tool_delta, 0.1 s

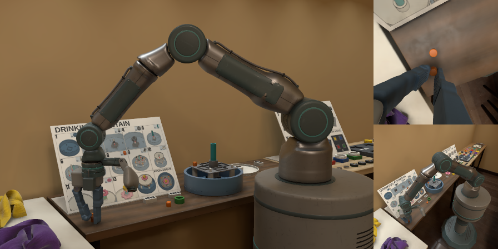R -275 453 1187, 0 100 1, 99 0 -13, 14. Base. Camera 470, 0 14 99, 100 1 0

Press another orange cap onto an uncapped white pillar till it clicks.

R514515480500500500486 B500500500
